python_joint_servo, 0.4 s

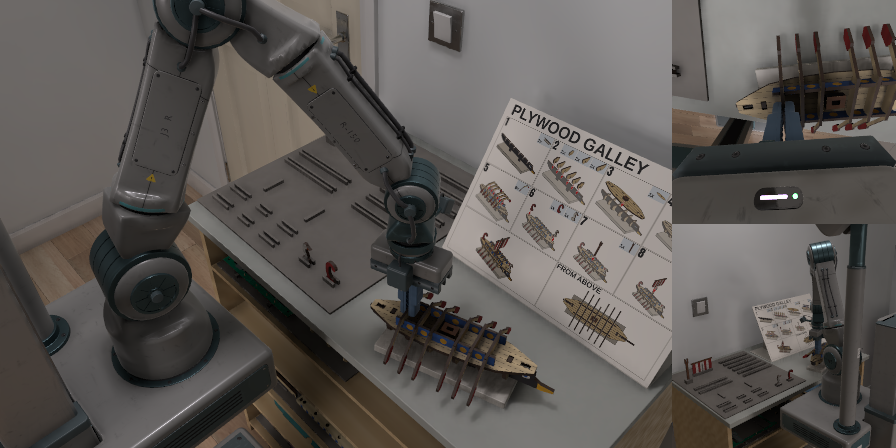R joints 11 19 -30 128 16 36 113, 361 -232 93, 0 -1 -100, 25 -97 1, 3. Torso joints 528. Base. Camera -158 -674 840, 50 58 -65, 73 -68 -5
arm.servo_j([0.193, 0.333, -0.522, 2.236, 0.276, 0.624, 1.977])
arm.gripper.move(0.003)
torso.move(0.528)
base.move(0.000, 0.000, 0.000)

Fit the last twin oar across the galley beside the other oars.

arm.servo_j([0.203, 0.349, -0.512, 2.244, 0.293, 0.603, 1.961])
arm.gripper.move(0.000)
base.move(0.000, 0.000, -0.001)
